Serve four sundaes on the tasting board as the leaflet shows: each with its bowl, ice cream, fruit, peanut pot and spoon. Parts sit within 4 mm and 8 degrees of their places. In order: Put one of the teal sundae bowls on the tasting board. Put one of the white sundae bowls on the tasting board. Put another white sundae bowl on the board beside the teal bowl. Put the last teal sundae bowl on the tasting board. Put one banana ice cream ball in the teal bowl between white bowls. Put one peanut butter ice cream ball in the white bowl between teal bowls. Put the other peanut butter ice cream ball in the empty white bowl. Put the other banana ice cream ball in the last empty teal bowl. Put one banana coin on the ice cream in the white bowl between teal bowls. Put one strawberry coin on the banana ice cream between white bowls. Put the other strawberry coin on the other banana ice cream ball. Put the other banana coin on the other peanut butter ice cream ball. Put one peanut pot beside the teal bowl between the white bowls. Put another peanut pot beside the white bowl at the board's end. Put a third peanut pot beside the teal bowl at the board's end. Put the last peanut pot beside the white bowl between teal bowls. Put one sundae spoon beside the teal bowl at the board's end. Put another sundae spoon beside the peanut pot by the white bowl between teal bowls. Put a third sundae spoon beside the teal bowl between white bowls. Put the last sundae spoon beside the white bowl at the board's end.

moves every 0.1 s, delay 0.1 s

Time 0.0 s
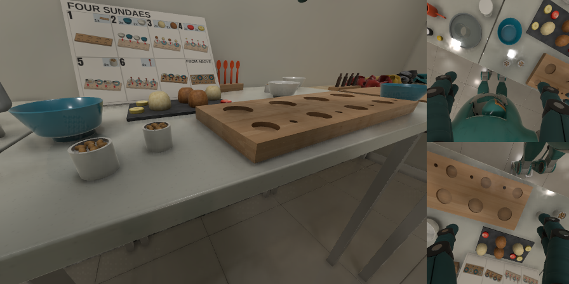C526 R528475322500600500432500427126t500425646i512574647m488574647e593451334 L459453283499600500569501573126t500575645i512426647m488426647e417416225 E453526

hold
R500497500 L501496500
R501489499501500501500e503488497 L501488499501500501500e500497503
R502479498e507474493 L502479498e501491503
R501473499501500501500e510462488 L503472497501500501500e505483500
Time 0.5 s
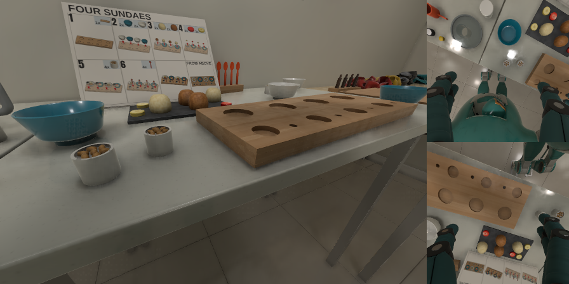C526 R529474321499600501432500427126t500425646i512574647m488574647e595450332 L460452282498600501569500573126t500575645i512426647m488426647e418418226 E453527

R501472499e511458485 L501471498e508482498
R501475499e512458483 L501474499e509482496
R501479500e513456479 L501479500500500500500e509483495
R501483500e514450473 L500483501e509485494
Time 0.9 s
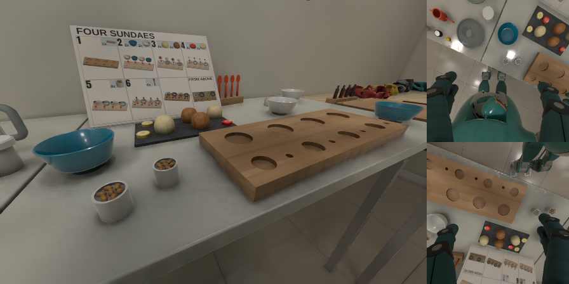C526 R530475320499600501432500427126t500425646i512574647m488574647e601443323 L462452280497600502569501573126t500575645i512426647m488426647e423422223 E453526

R500485501e514432459 L499487501e511487493
R499491502500500499500e506420448 L497493502499500499500e511491492
R498500503499500499500e496445463 L495503504498500498500e505501498
Re494480487 Le499506502
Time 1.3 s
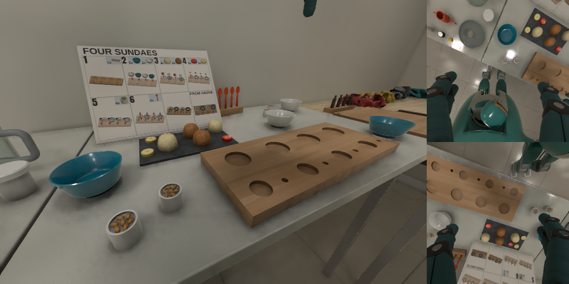C526 R530482320500600500432500427126t500425646i512574647m488574647e603425305 L461460281499600500569501573126t500575645i512426647m488426647e428430221 E453526

R498503503
L501496501
hold
Rt500504500i500496500m500496500 L500498496501499500500
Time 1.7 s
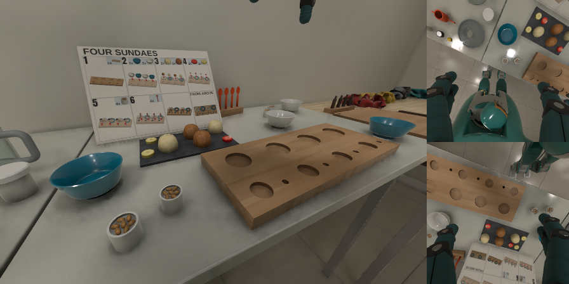C526 R530482320500600499432499427126t500425646i512574647m488574647e603424304 L461460281499600500569501573126t500575645i512426647m488426647e427430221 E453526

Rt500505500i500495500m500495500 L493500487501493499500e490495485
L486501478501486499500e482495474
Rt500503501i500498501m500498501 L483501473501482499500e479498470
Rt500510503i500493502m500493502 L483501472501482498500
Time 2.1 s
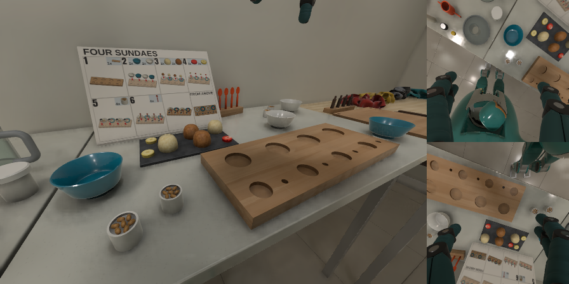C526 R530482320500600499432500427122t500430646i512569647m488569647e603424305 L456461273500600501554499584126t500575645i512426647m488426647e420429212 E453526

Rt500502501i500498501m500498501 L483501472501482498500
Rt500507502i500494501m500494501 L483501473501482499500
Rt500511502i500491502m500491502 L483502473501482499500
Ri500491501m500491501 L483502472501482498500
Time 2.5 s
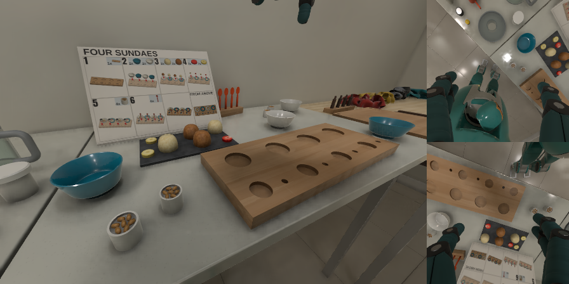C526 R530482320500600499432499427111t500436648i512564648m488564648e603425305 L449461262502600504532496595126t500575645i512426647m488426647e414429201 E453526

Rt500492497i500506498m500506498 L483501472501483498500
L483501472501483499500
L483501473501482499500
L483502473501482499500
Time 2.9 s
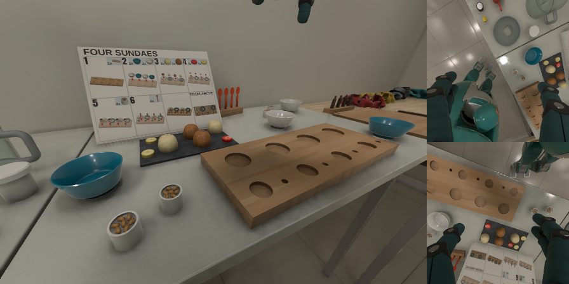C526 R530482320500600499432499427118t500432646i512567647m488567647e603425305 L440462249503600507502493600126t500575645i512426647m488426647e408431182 E453526

L483502473501482500500
L483502473501482500500e500500464
L483501473501483500500
L483501473502483500500
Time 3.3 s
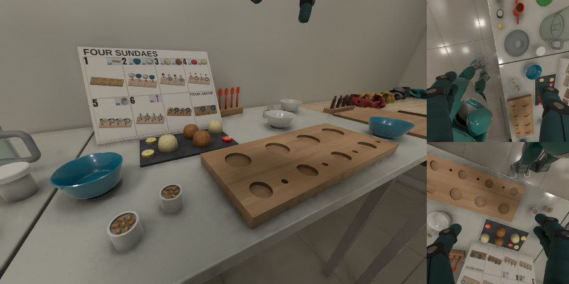C526 R530482320500600500432499427120t500430645i512568647m488568647e603424304 L433463237501599510475490596126t500575645i512426647m488426647e407432166 E453526

L483503473502482500500
L483502473502482500500
L483501473501482500500
L484501473501483500500
